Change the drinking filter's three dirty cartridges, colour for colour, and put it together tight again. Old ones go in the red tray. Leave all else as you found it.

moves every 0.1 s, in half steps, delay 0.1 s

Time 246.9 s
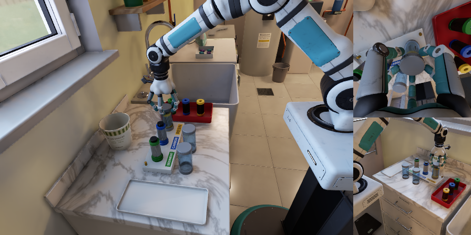C536 R480621438500600500599500517062t500460646i536488647m522531646r478531646l462489646e563512402

R502498502500400500500t500499501r499501501
R502498500500400500500m501501500
R502498500498398500500i501500500
R502498500498398500500r499501500
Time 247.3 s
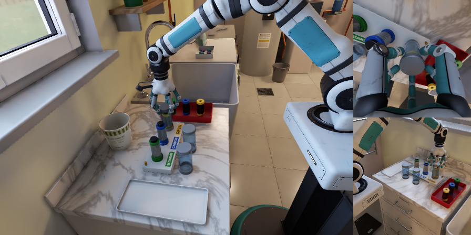C536 R480621438500600500559500581065t500459646i538487647m524532646r477532647l462488646e563512401

R502498500500398500500
R502498500500398502500
R502498500500400502500
R504498500500400500500
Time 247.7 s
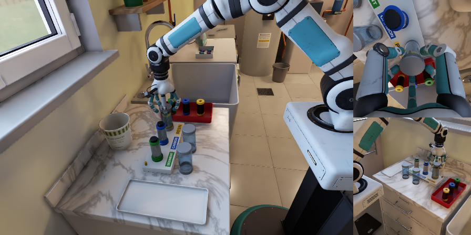C536 R480621438500600500485500599066t500459647i539488647m524533646r476533647l462488646e563512402

R504498500500398500500
R502498500500398500500
R502498500500398500500
R502498500500398500500
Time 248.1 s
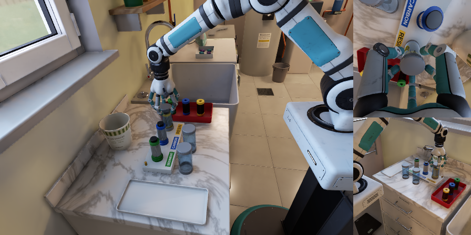C536 R480621438500600500420500560066t500459647i539488647m524533646r476533647l462488646e564512402

R502498500500400500500
R502498500500400500500
R502498500500398500500
R502498500500398500500
